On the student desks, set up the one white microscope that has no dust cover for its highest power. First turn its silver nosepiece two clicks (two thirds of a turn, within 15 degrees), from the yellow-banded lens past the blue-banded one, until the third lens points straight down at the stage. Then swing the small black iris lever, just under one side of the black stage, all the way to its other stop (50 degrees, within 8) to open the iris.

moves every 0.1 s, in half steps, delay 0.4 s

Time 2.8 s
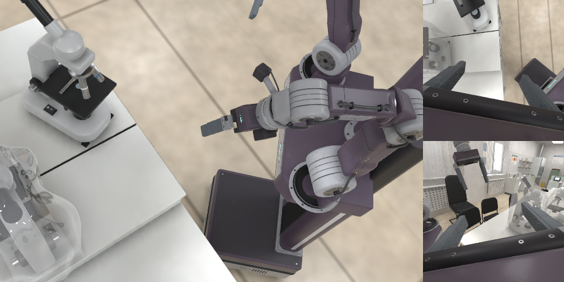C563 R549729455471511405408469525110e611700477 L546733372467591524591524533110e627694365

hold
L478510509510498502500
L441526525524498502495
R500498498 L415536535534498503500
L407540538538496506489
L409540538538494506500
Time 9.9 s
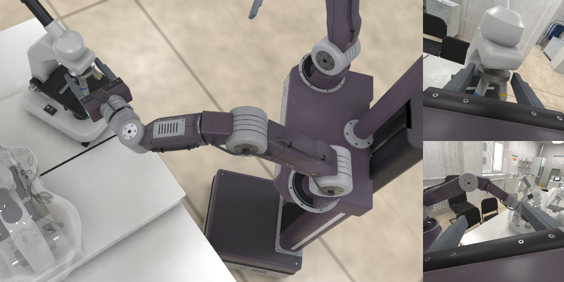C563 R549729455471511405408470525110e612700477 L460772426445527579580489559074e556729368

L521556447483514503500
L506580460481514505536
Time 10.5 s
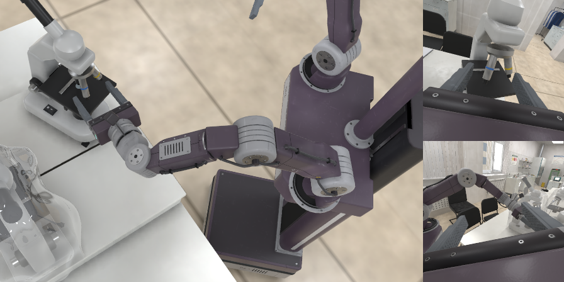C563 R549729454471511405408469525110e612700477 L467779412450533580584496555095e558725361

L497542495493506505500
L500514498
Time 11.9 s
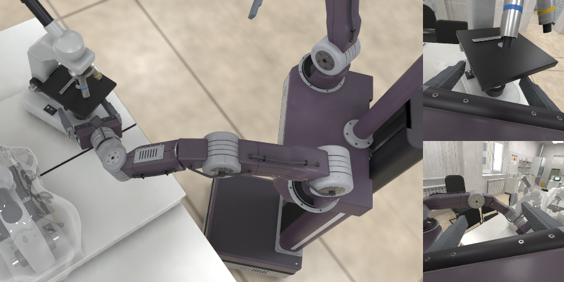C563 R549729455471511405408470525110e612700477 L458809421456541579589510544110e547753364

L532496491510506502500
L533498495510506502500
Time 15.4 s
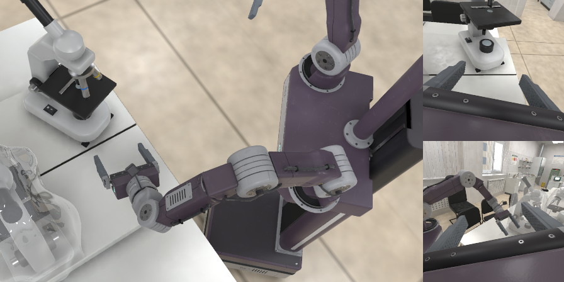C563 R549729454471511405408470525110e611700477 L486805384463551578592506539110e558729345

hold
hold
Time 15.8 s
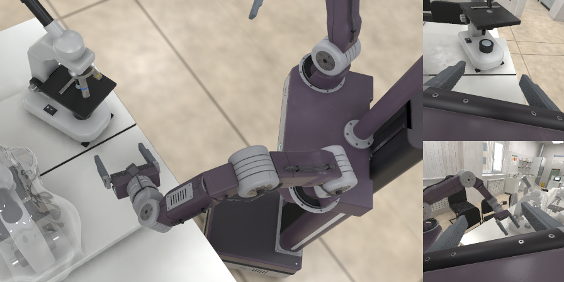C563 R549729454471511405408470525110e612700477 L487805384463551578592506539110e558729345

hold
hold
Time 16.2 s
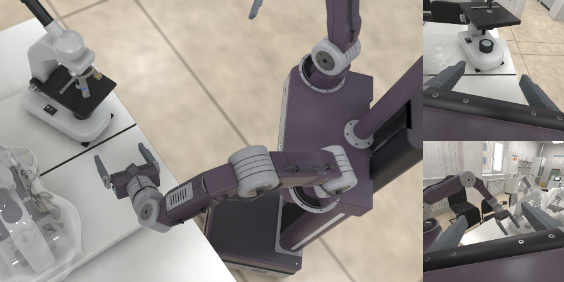C563 R549729454471511405408470525110e611700477 L487805384463551578592506539110e558729345

hold
hold
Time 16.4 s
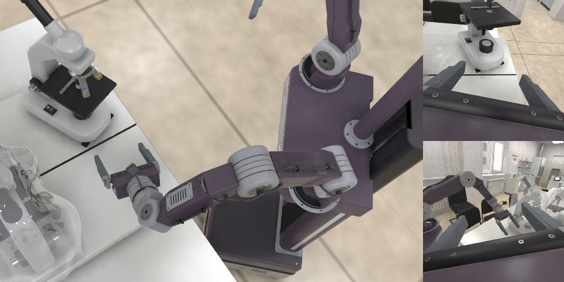C563 R549729454471511405408470525110e612700477 L487805384463551578592506539110e558729345

hold
hold
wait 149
done
